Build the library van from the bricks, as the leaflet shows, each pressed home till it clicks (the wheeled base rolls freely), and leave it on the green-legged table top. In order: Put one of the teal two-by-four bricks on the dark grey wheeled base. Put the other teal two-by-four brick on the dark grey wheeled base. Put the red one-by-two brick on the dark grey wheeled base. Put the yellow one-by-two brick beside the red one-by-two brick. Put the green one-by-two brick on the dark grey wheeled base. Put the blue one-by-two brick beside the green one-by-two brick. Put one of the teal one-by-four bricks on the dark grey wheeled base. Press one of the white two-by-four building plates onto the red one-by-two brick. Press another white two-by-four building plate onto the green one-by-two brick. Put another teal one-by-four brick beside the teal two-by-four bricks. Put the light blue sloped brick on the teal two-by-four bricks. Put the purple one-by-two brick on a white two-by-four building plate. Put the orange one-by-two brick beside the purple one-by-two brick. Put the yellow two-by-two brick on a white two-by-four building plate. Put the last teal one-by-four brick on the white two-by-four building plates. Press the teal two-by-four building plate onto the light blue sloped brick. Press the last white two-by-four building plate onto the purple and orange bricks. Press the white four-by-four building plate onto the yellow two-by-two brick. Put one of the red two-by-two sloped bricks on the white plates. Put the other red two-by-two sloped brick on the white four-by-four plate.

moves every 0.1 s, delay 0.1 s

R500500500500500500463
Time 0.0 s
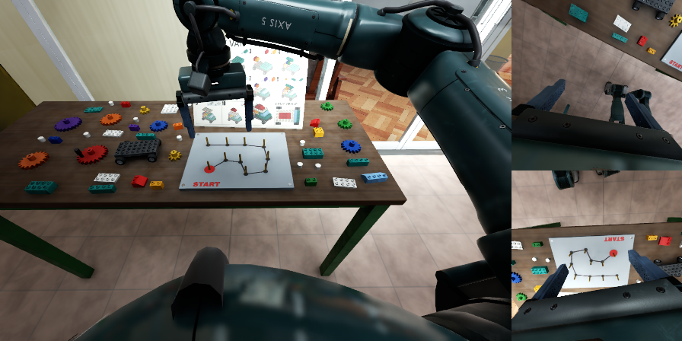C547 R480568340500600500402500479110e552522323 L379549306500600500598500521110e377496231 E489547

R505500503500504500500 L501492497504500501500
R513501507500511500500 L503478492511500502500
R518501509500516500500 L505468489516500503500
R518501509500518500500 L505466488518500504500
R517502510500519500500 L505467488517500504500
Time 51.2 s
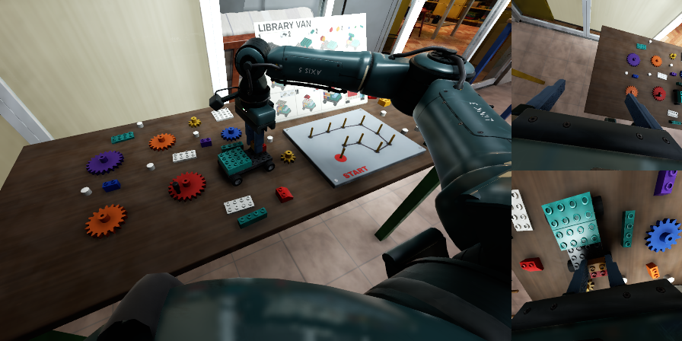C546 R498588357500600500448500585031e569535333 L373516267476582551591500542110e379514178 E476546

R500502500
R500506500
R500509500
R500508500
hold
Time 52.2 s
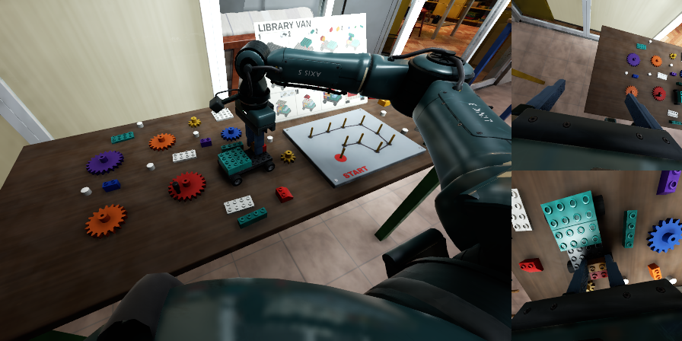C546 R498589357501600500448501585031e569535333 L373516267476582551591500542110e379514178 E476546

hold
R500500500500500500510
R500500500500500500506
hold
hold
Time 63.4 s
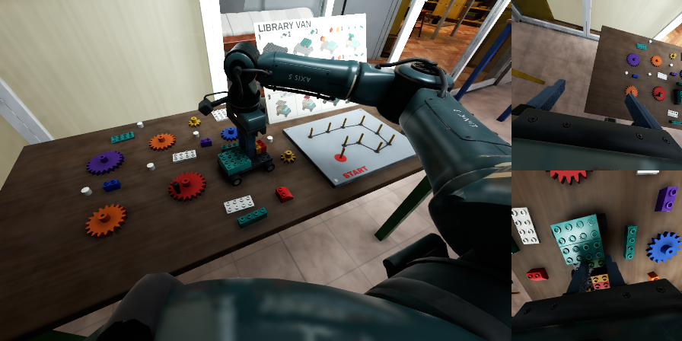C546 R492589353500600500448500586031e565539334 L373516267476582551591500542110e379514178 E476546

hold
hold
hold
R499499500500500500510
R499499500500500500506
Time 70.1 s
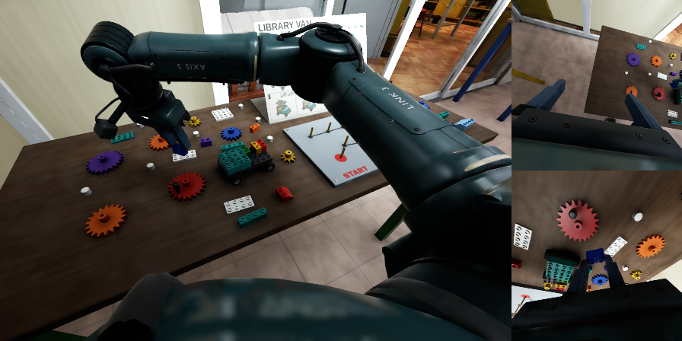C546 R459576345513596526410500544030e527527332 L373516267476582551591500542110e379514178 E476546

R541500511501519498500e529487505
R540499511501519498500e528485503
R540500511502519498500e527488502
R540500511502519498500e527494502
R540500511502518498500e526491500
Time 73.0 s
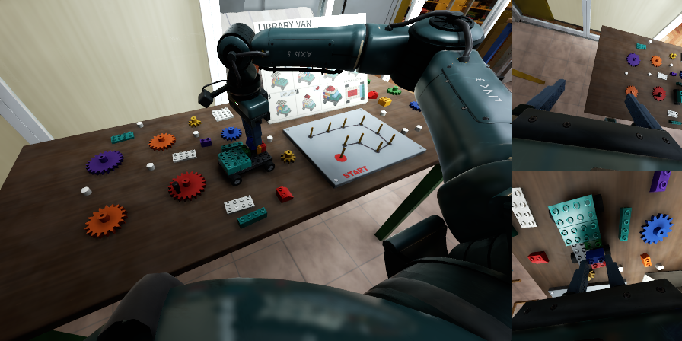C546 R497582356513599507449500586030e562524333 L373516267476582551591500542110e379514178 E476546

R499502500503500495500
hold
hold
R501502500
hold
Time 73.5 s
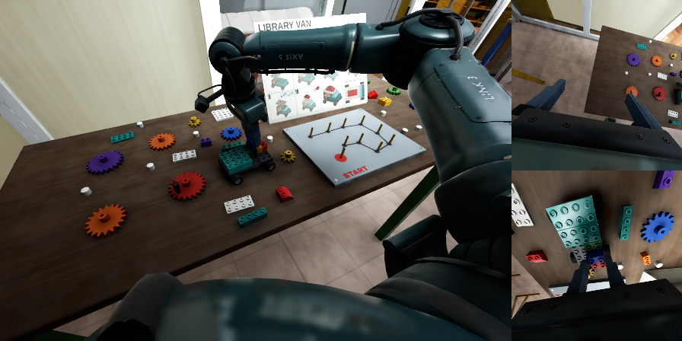C546 R497582356519598511449501586030e560523334 L373516267476582551591500542110e379514178 E476546

R500501500501500499500
R499496499503500495500
R498491499504500492500
R497488498505500491500
R498489498505501492500
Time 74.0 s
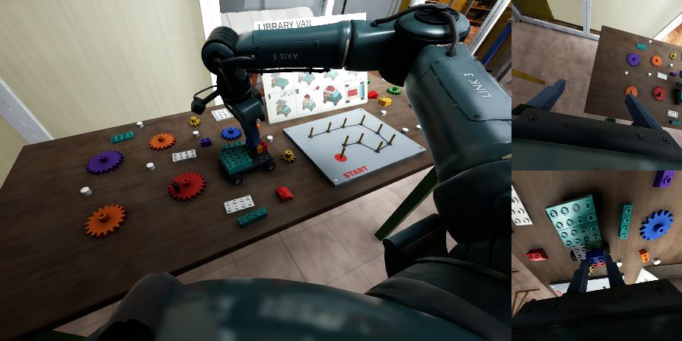C546 R497579356526595515449501586030e555520334 L373516267476582551591500542110e379514178 E476546

R499494499503500495500
R500499500501500498500
hold
R500501500
hold
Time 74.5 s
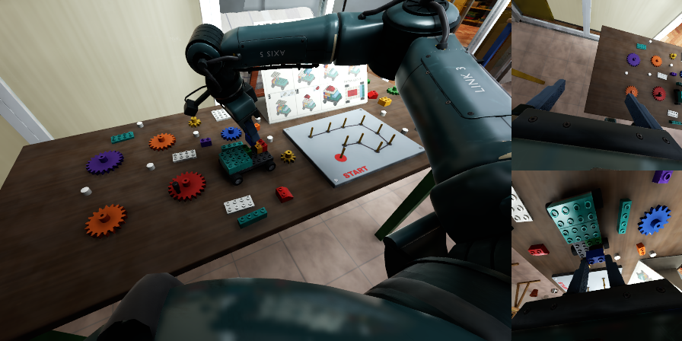C546 R496578356533593519449500586030e552519334 L373516267476582551591500542110e379514178 E476546

hold
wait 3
R501503501497500506500
R503507502493500512500
R504507503492500514500
R503505502492500513500
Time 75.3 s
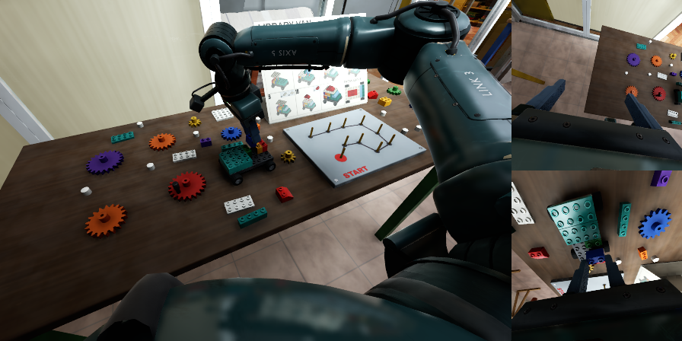C546 R497580356519597511449500586030e560522334 L373516267476582551591500542110e379514178 E476546

R501503501495500508500
R500503500
R500503500
R500503500
R501502501
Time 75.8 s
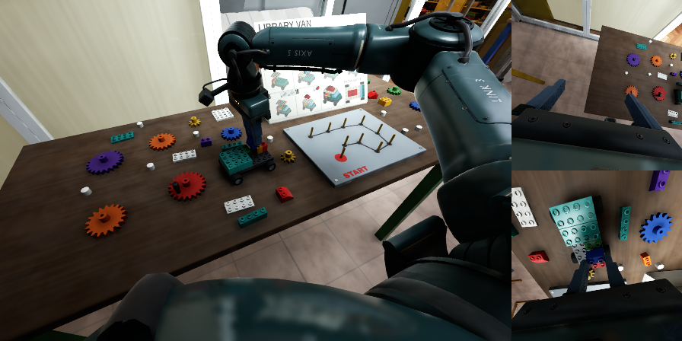C546 R498581357513599507449501586030e563524333 L373516267476582551591500542110e379514178 E476546

R502502501
R501502501502500497500
R500502500504500493500
hold
R500501500501500498500
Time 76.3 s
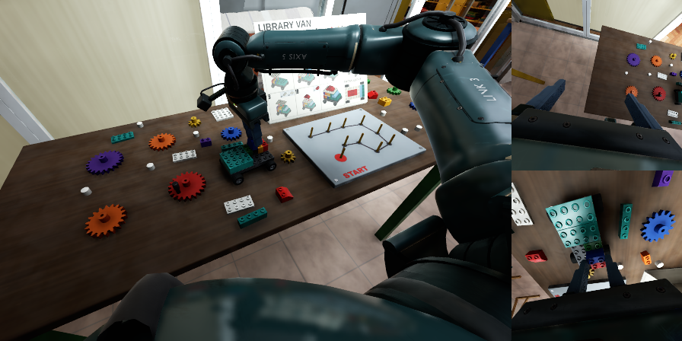C546 R498582357519598510449501586030e561523334 L373516267476582551591500542110e379514178 E476546

hold
hold
hold
R499497499503500496500
R498492498505500492500
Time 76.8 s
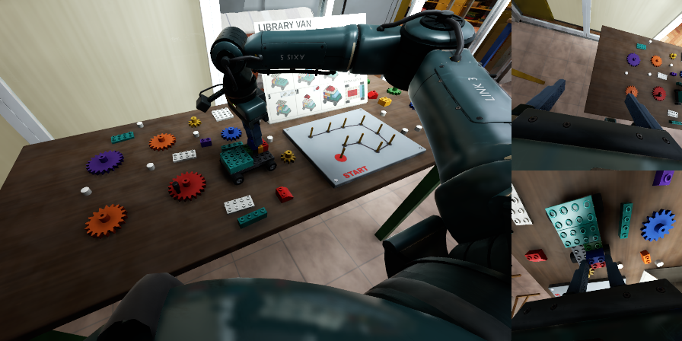C546 R498582357521597512449500586030e559523334 L373516267476582551591500542110e379514178 E476546

R497488498506500490500
R497488499505500491500e482488499
R498493499503500495500e489491499
R500499499
hold
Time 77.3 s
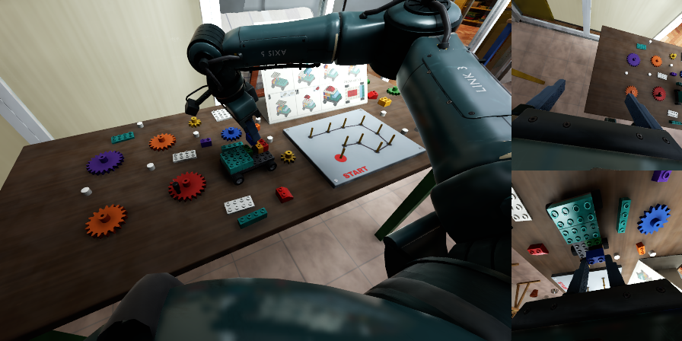C546 R497578356532593519449500586030e553519334 L373516267476582551591500542110e379514178 E476546

hold
hold
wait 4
R501503502497500506500
R503507503493500511500
R504507502492500514500
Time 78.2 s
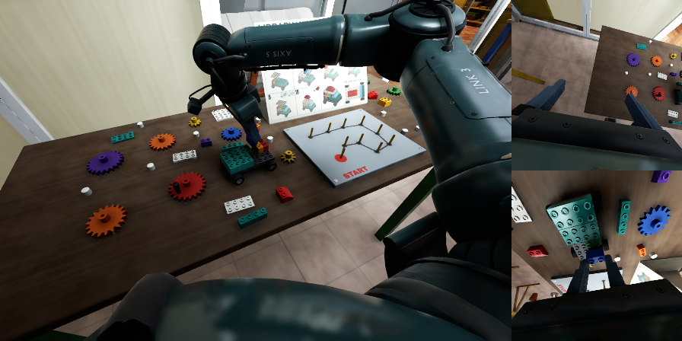C546 R498579357525596514449500586030e558521334 L373516267476582551591500542110e379514178 E476546

R503505501492500513500
R502503501495500508500
R501503501
R499503500
R500503500
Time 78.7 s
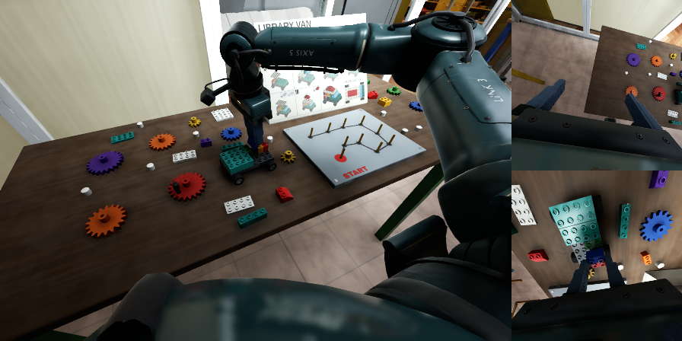C546 R498581357512599507449501586030e564524333 L373516267476582551591500542110e379514178 E476546

hold
R502501501
R501502501502500497500
R500503500504500493500
hold
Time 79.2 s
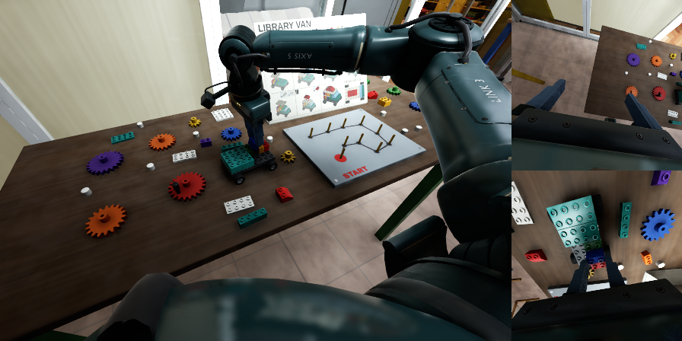C546 R499582357517598510449500586030e562524334 L373516267476582551591500542110e379514178 E476546

R500502500501500498500
hold
hold
hold
R500497499503500496500
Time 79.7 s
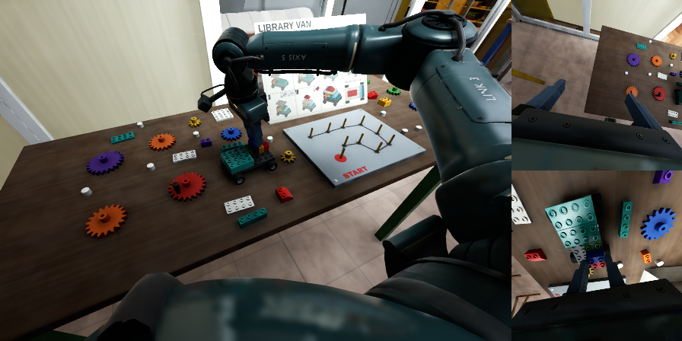C546 R499582357519598510449501586030e561523334 L373516267476582551591500542110e379514178 E476546

R498492499505500492500
R496488498505499490500
R497488498505500491500
R499494499503500494500
R500499500501500498500
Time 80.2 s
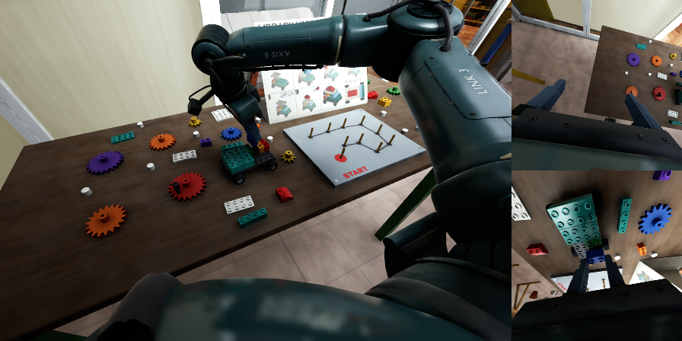C546 R498578356533593519449501586030e554519334 L373516267476582551591500542110e379514178 E476546

hold
hold
hold
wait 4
R502504501497500506500
R503507502493500512500
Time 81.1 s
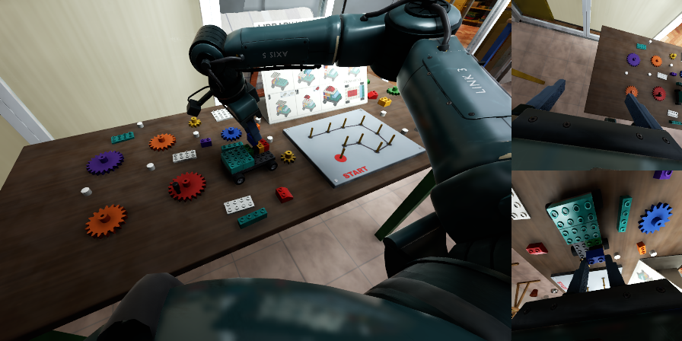C546 R498579357530594517449500586030e556520334 L373516267476582551591500542110e379514178 E476546

R504506502492500514500
R503504502493500513500
R502503501495500508500
R501503500
R500504500
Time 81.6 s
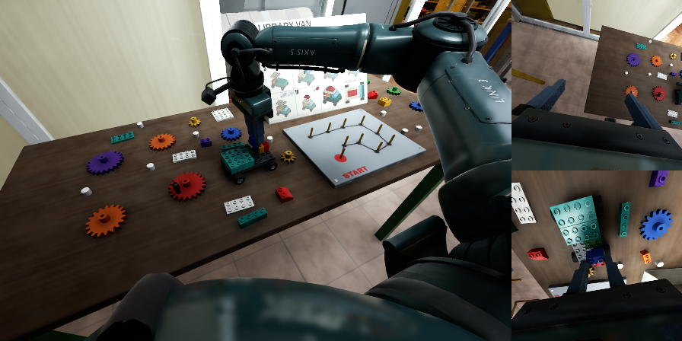C546 R499581357512599506449501586030e565524333 L373516267476582551591500542110e379514178 E476546

R500503500
R501502501
R501501501
R501502501502500496500
R500503500504500493500
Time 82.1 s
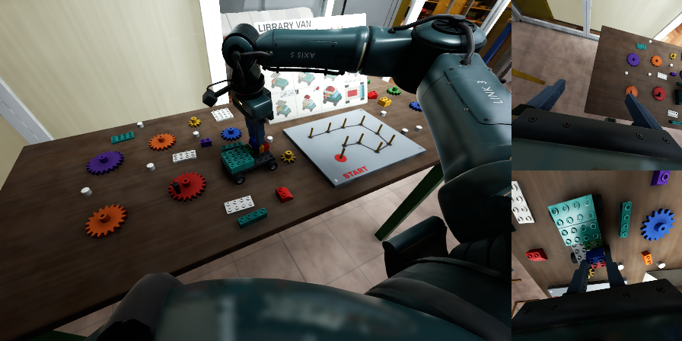C546 R499582357515599507449501586030e564524333 L373516267476582551591500542110e379514178 E476546

R499502500504500495500
R500500500
hold
hold
hold
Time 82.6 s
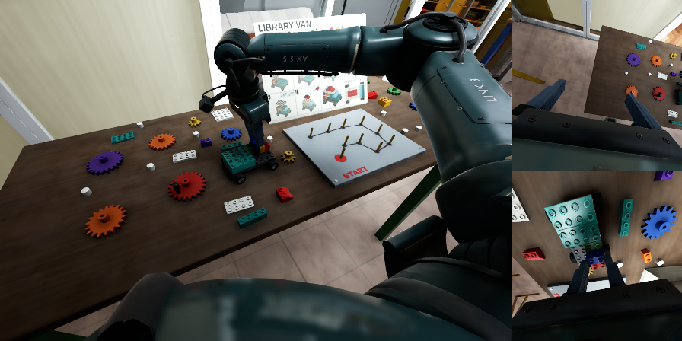C546 R499583357519598511449500586030e562524334 L373516267476582551591500542110e379514178 E476546

R499501500502500496500
R498502499504500492500
R497503499506500490500
R498503499505500491500
R499503500503500495500
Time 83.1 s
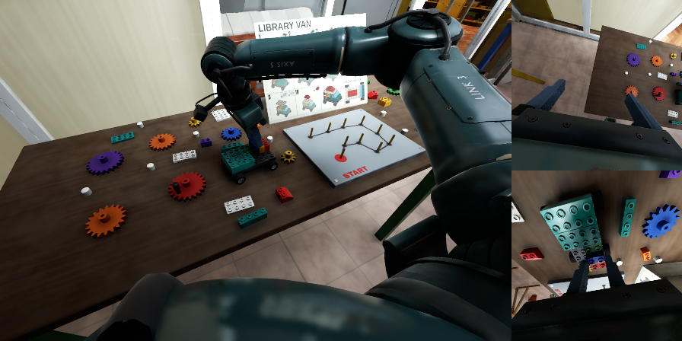C546 R499584357531593518449501586030e555523334 L373516267476582551591500542110e379514178 E476546

R500504500
R500505500e498499500
R500504500
R500501499
R501501498
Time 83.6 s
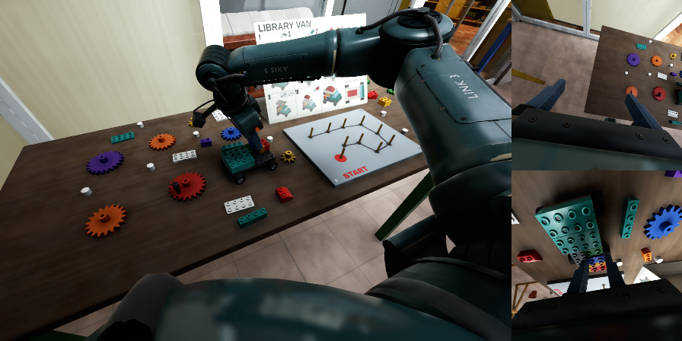C546 R498585357532593519449500586030e554523334 L373516267476582551591500542110e379514178 E476546

R501502499
R500502500
R501506500
R501509501
R501508501
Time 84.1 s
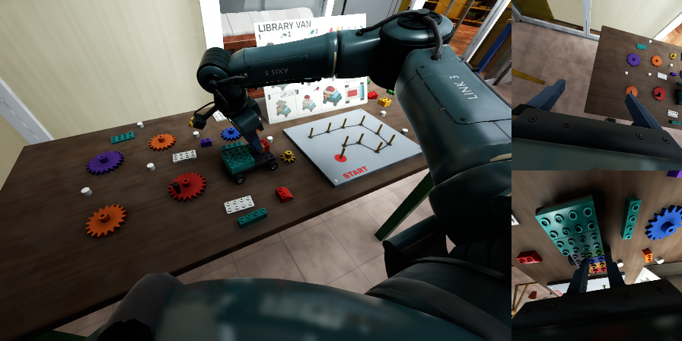C546 R499586357532593519449500586030e554523335 L373516267476582551591500542110e379514178 E476546

R500506501
R500504500
R500501500
hold
R500500500
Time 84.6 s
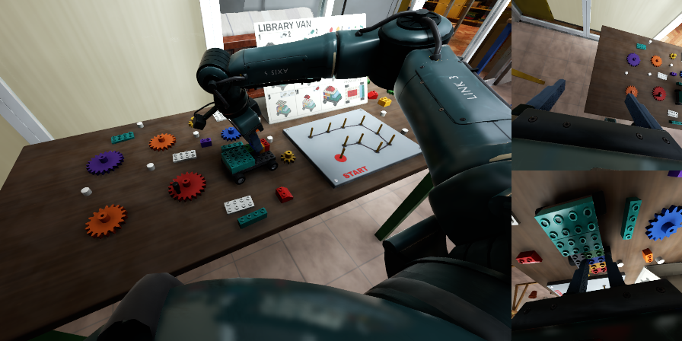C546 R499586357532593519449500586030e554523334 L373516267476582551591500542110e379514178 E476546

hold
hold
hold
hold
R500500500500500500510
R500500500500500500506
